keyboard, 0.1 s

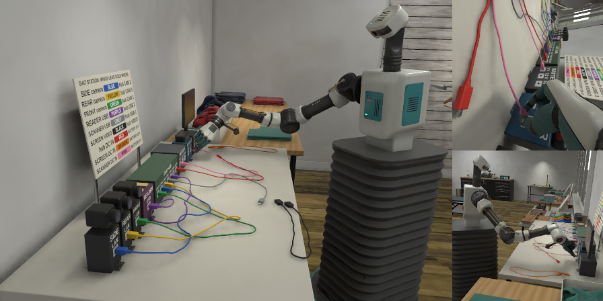R -122 472 1613, -65 76 7, -10 1 -100, 0, tips 15 37 124, 16 58 125, 7 45 63, -10 43 56, -22 42 51. Base. Camera 1325, 1 28 96, 100 -2 0

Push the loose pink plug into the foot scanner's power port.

> a1
